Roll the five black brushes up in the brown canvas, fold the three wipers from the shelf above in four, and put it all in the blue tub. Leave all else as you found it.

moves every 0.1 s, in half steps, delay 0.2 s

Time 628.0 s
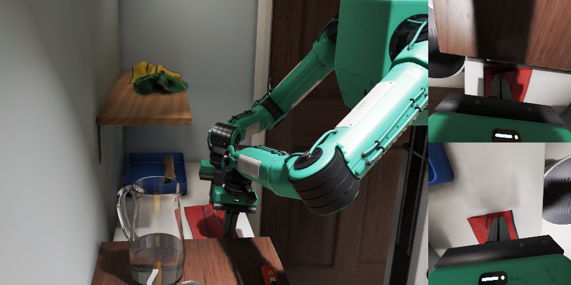C517 R504650571486599498599514510003e554596655 L514650522486599498402486489002e552574437

R506496503500500500521 L508498501500500500522
R510496501 L510496501
R514494500500500500503 L512494501
R514488500 L512488501500500500503
R512480499500500500503 L512480499500500500506
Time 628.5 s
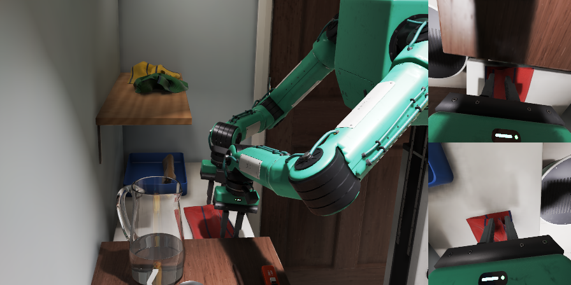C517 R506649571487599498599514510027e554596656 L515649522486599498402486489024e553574437

R512470497 L512470497
R513464495 L512464497
R508470497 L508470497
R506478499 L506478499
R504486498 L504488500
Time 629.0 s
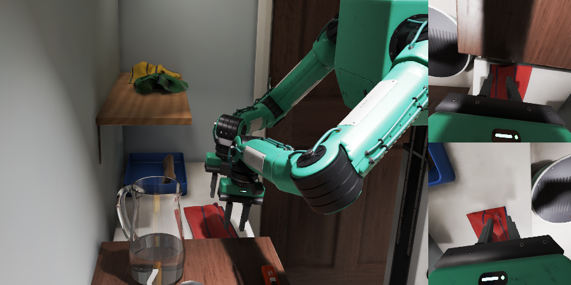C517 R509643570486599498599514510030e554595657 L518643522486599498402486489030e553572435

hold
L502498498
hold
R502498500500500500503
R500498498500504502500 L502496498502500500500
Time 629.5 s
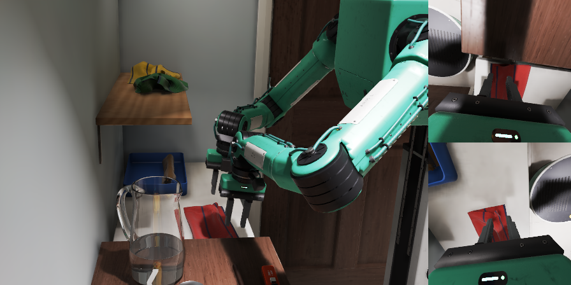C517 R509640570487599498599514510030e553595657 L518641522486599498402486489030e553571434

R499496494498510504500 L504492496504500502500
R499496490496516504500 L505486493504500504500
R499494488495520505503 L507482491505502505500
R500492484495524505500 L507478489507502505500
R498492482493530507500 L508476487509502505500
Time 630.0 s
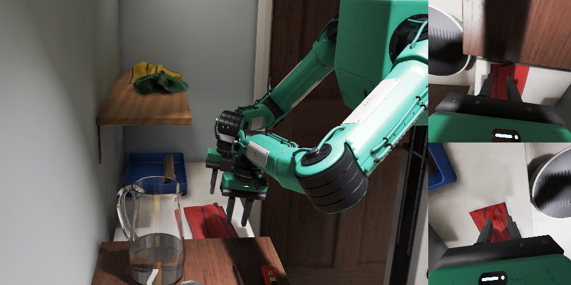C517 R508640569484599497599516501036e554596656 L519639521484599501402485489030e554570432

R498490482491532507500 L508474485509502505500
R496490481491532507503 L510474485509502505500
R496490481493530509500 L510474485509502507500
R498490482493530509500 L508474485507502507500
R498492482491532507500 L508474487507502505500
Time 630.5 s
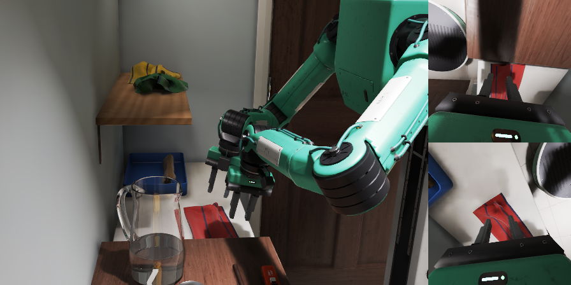C517 R507638564477597496594521472039e557600651 L521632516480597510402481490030e560567424

R496494481491532507503 L507474489509502505500
R496496481491530507500 L508476487509502507500e524478471
R496496479489530509500 L510476487509502507500
R496500479487530509500 L509476489509502505500
R496504479487528509500 L507478489509504505500
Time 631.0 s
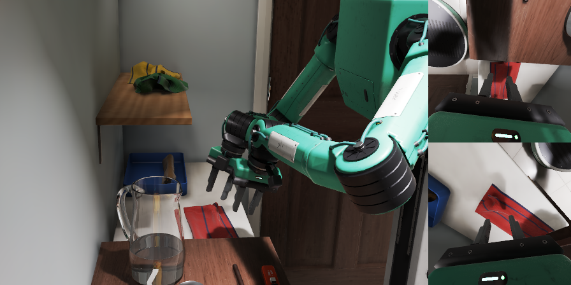C517 R506636558469595496579523444042e560605644 L522625512474595518404476490030e566562416

R494506479485528508500 L507478489509504507500
R494506479485528508503 L507480491509502505500
R496506479485528508500 L507480491509502505500
R496506479483528508500 L505480491509504507500
R494506479483528508500 L507478491509504507500
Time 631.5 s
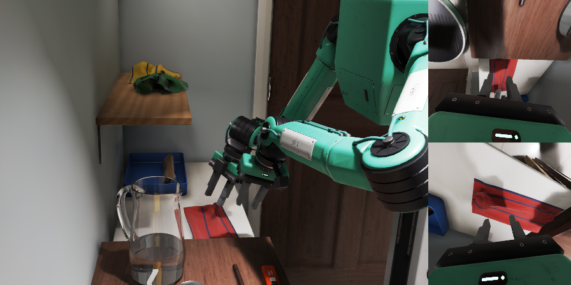C517 R504638552461592493559519422045e566610637 L524620509470591527405472490030e574558409

R494508479485528508500 L507478491507502505500
R494516479485528508500 L507480491507502505500
R494520479483526508500 L505480493507502505500
R496522481485522508500e522512484 L504482496506502503500
R498520486487518507500 L504486496504502502500
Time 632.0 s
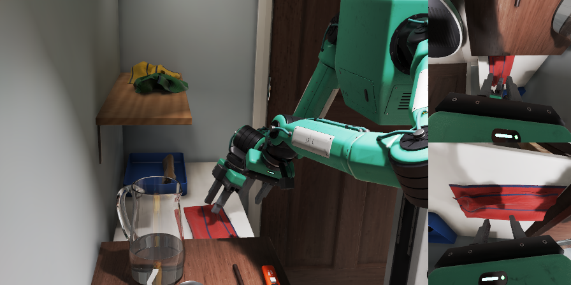C517 R502641546452587491534509407045e574614630 L525615506466587535406467490030e582554403

R497520490489512505500 L502488500504502502500
R499518494491508505500 L502492500
hold
R502502500498502500500
hold
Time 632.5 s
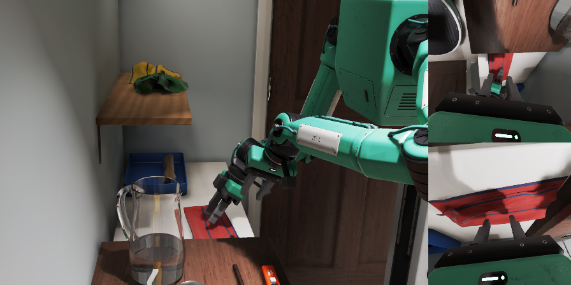C517 R501647542446584489521501402045e580617626 L526612505465585539406466490030e585551401

L502498502
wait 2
L502498504
hold
L502498504
hold
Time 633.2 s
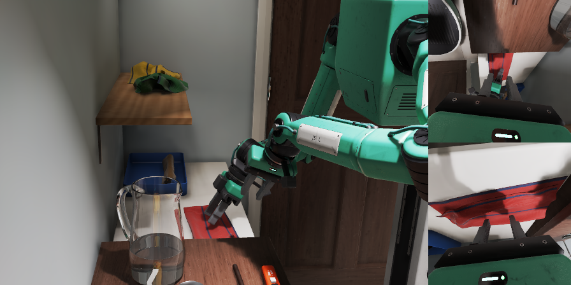C517 R501647542447584489521500402045e580617626 L526612505465585539406466490030e585551401

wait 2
R502502502
R502506504
R502508504
R502506504
R502504502
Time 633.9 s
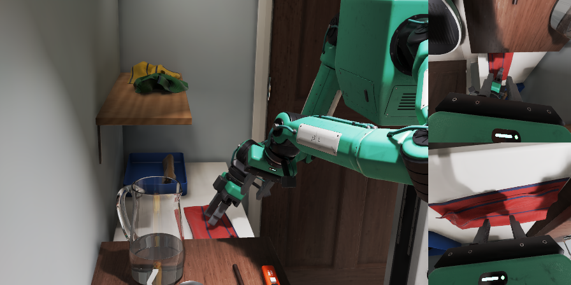C517 R501648543447584489521501402045e580617626 L526612505465585539406466490030e585551401

hold
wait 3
R502500502
R502504502
R502504502
R500504502500500500497
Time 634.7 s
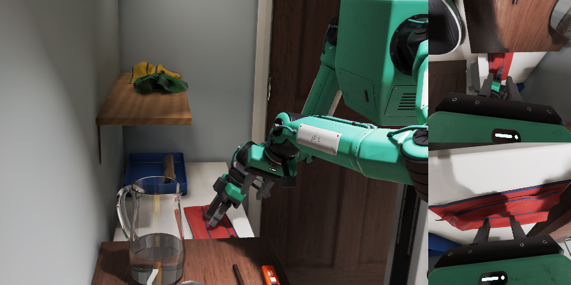C517 R501649543447584489521500402045e581617626 L526612505465585539406466490030e585551401

R500504502
R502502502500500500496
R502502500500500502495
hold
R502500502500500500496
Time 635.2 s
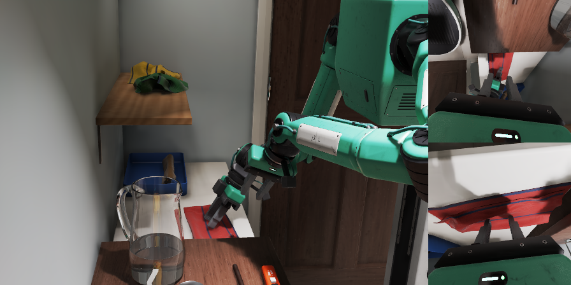C517 R501651543447584489521501402040e581617626 L526612505465585539406466490030e585551401

R502502502
R500504502
R502504502
L502498502
hold
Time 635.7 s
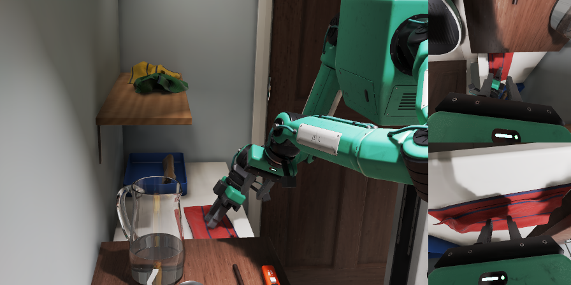C517 R501651543446584489521501402033e581617626 L526612505465585539407466490030e585551401

hold
hold
hold
hold
hold
hold
hold
R502502502
hold
hold
R502504502
hold
hold
hold
hold
hold
R502502502
hold
R500504502
hold
hold
hold
R502502502
hold
hold
R502504502
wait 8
R502502502
hold
R500504502
hold
hold
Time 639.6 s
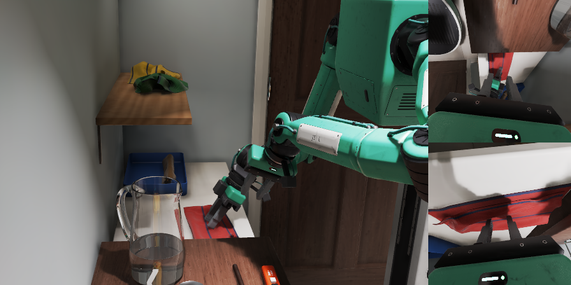C517 R501651543446584489521501402033e581617626 L526612505465585539406466490030e585551401

hold
R502502502
hold
R502504502
R502504502500500500496
hold
R502504502500500500497
hold
R502504504500500498497
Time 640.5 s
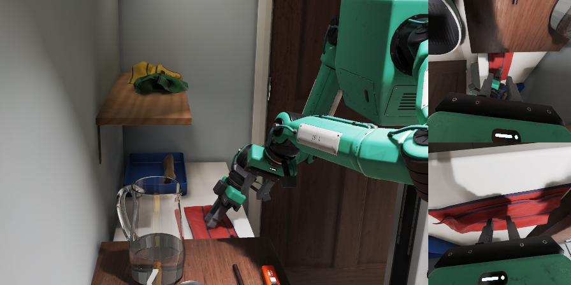C517 R501651542446584489521500402026e581617626 L526612505465585539407466490030e585551401

hold
R500504504502500500497
hold
R502504502500500500497
hold
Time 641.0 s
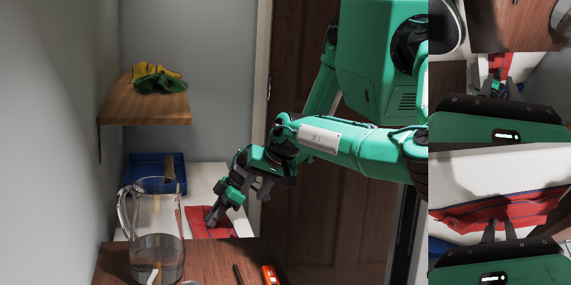C517 R501651542446584489521500402021e581617626 L526612505465585539407466490030e585551401

hold
hold
R502504504502500498496
hold
R502504504500500500497
hold
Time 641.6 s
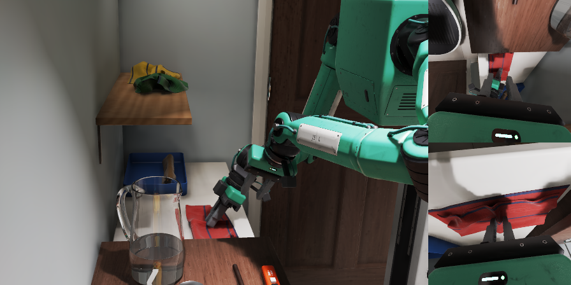C517 R502651542446584489521500402015e581617626 L526612505465585539407466490030e585551401

R502504504500500500497
hold
hold
hold
R500504502502500498497
hold
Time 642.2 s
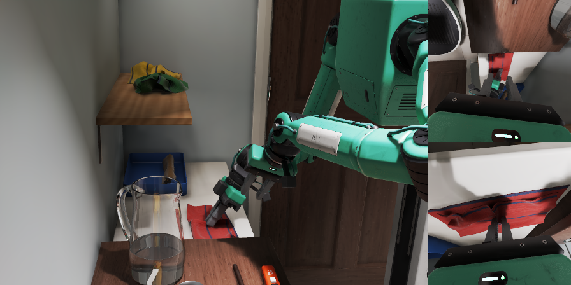C517 R502651543446583488521500402009e581617627 L526612505465585539407466490030e585551401

R502504502500500500504
hold
R502504504500500500497
hold
hold
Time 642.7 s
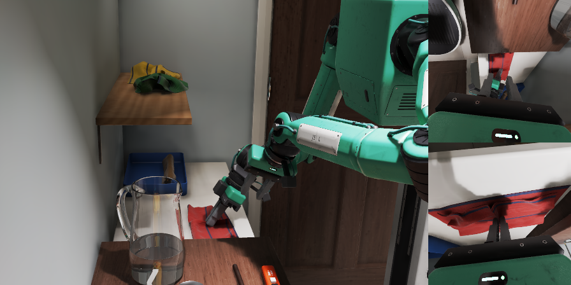C517 R501651543446584489521500402004e581617627 L526612505465585539407466490030e585551401

R502504502
hold
R502504502500500498505
hold
hold
hold
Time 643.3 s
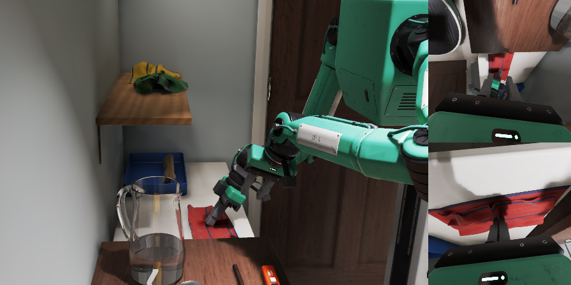C517 R501651543446584489521500402002e581617627 L526612505465585539407466490030e585551401

hold
R502504502500500500510
R502502502
hold
hold
R502504502500500500508
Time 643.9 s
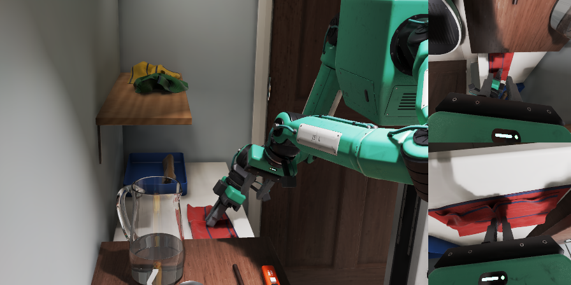C517 R501651543446584489521500402012e581617627 L526612505465585539406466490030e585551401

R502502502
hold
hold
R502502502500500500508
hold
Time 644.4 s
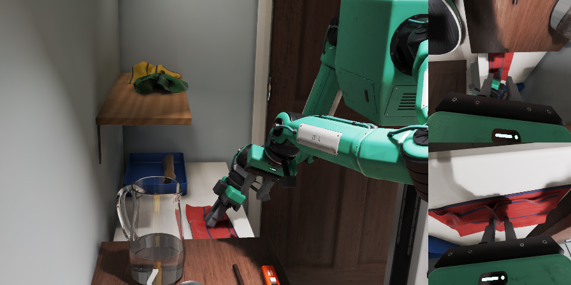C517 R501651543446584489521500402020e581617627 L526612505465585539406466490030e585551401

hold
hold
R502502502500500498509
hold
hold
R502502500
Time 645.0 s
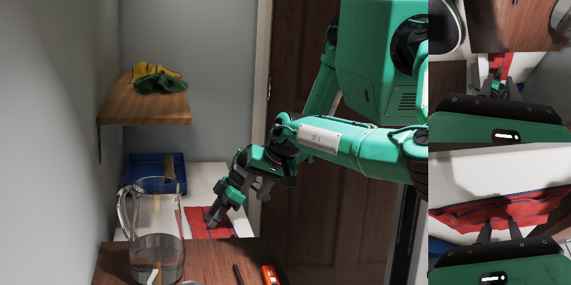C517 R501651543446584489521500402036e581617627 L526612505465585539407466490030e585551401

R502502500500500500508
hold
hold
hold
R502502502500500500506
hold
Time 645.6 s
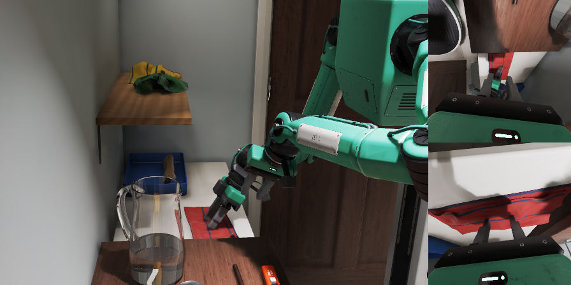C517 R501651543446584489521500402044e581617627 L526612505465585539406466490030e585551401

hold
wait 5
R502490502500500496496
R501482506503500490500
R499476512504500486500
R499474522504500480496
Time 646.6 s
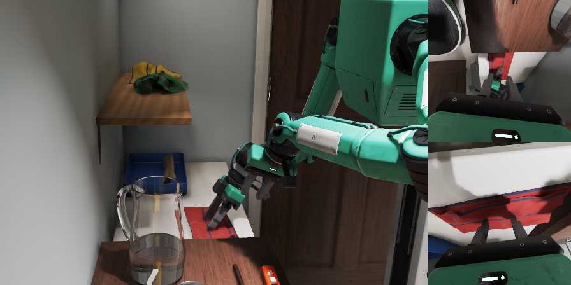C517 R501650543448585489521500402045e581617626 L526612505465585539406466490030e585551401

R498472534505500476500
R495472544505500472496
R496480554507500471500
R495486560507500471496
R495496562506500470500
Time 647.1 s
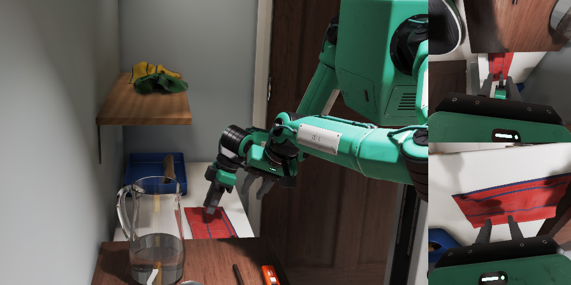C517 R500643551467594493521500402038e575615626 L526612505465585539407466490030e585551401

R493500560506502470496
R494504552505502474500
R495504540505500478500
R496504530504500484500
R498504520503500490500
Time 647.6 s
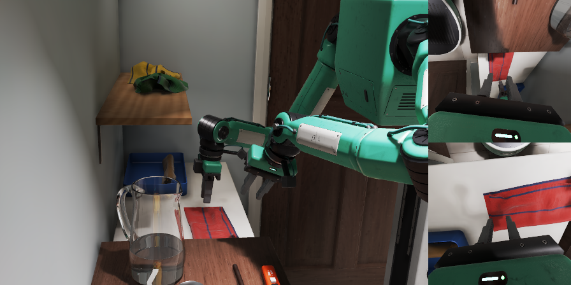C517 R498643566493600499521500402030e568612629 L526612505465585539406466490030e585551401

R501504510503500494500
R502500504
hold
hold
R504504500498500500500
R506510499498502500500
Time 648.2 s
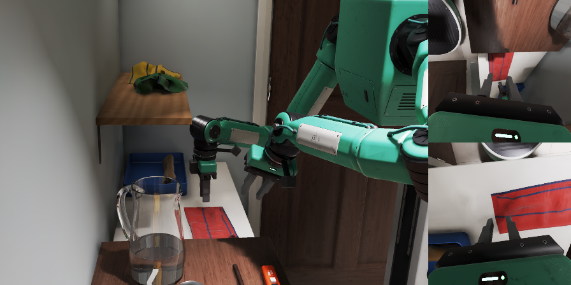C517 R498644570500600501521501402030e565611630 L526612505465585539406466490030e585551401

R510514497496504502500
R513518495494504501500
R512518497
R508516499498502500500
R504514500498502500500
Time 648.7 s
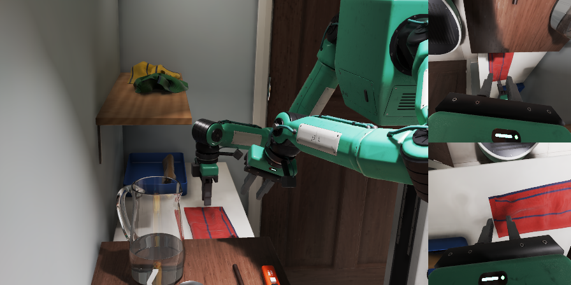C517 R500648569500600498519498402030e568613630 L526612505465585539406466490030e585551401

R504514500
R502510500
R502506502
hold
hold
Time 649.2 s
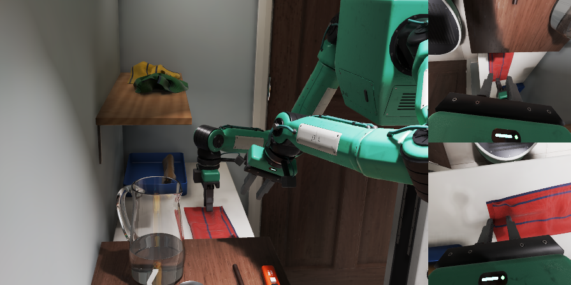C517 R501652568501600497518497402030e570613630 L526612505465585539406466490030e585551401

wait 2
R502500500
R502504500
R502506502
R502504502500500500496
R502506502
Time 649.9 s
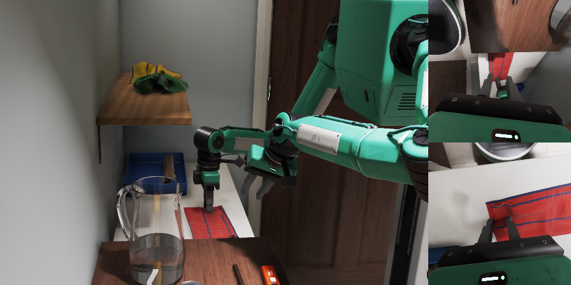C517 R501653568500600497518497402030e570613630 L526612505465585539406466490030e585551401

hold
R502504502500500500497
hold
hold
R502506500498500500497
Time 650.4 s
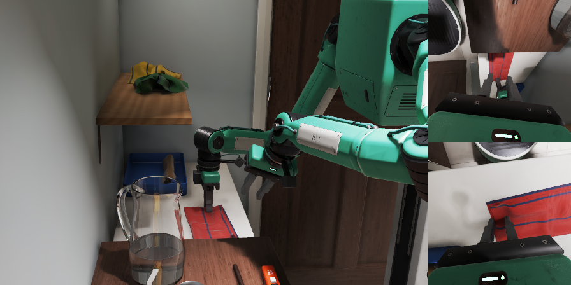C517 R501653568500600497518497402023e570613630 L526612505465585539406466490030e585551401

hold
R502504502500500500496
hold
R502504500500500500497
hold
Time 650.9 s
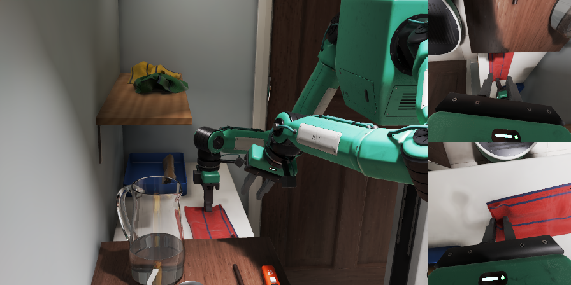C517 R501653568500600497518497402017e570613630 L526612505465585539407466490030e585551401

R502504502498500500496
hold
R502506502500500500497
hold
R502504502500500500497
